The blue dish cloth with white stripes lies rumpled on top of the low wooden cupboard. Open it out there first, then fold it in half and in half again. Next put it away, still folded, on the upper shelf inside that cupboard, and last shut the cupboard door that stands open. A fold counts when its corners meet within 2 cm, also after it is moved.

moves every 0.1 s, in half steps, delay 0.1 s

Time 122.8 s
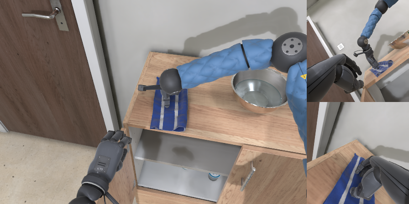C550 R510676404500600502512498599041t516518623i526575625m506576624r485575621e579596365 L477662344520567572482575436015t517469624i525438625m506437624r486437621e456648219

Rt502519496i499490498m500494499r500497500
Rt501511498m500495500r500496500
Rt500502500i500497500m500496500r500495500
R501502496t499496502i500500501r500495500
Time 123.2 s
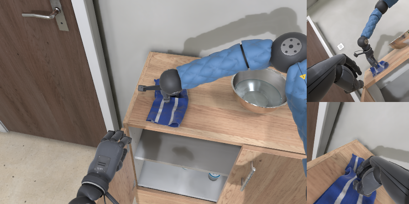C550 R510676404500600502512498599012t518538620i525564623m506569623r485569621e579596365 L477662344520567572482575436015t517469624i525438625m506437624r486437621e456648219

R501504496t499494502r500496500
R503506496t499494502i500501501m500499501r500497500
Rt499494502i500502501
Rt500494502r500498500
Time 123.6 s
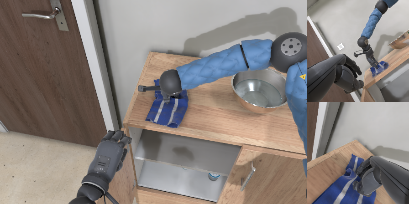C550 R510676404500600503512497599016t517534622i525564624m506567624r486563621e579596365 L477662344520567572482575436015t517469624i525438625m506437624r486437621e456648219

hold
Rt500494502i500503501m500501501r500501500
Rt499491502i500505501m500502501r500505500
Rt499490502i501506501m500503501r499508500
R503506495t499490502
Rt500489501i500504500m500504500
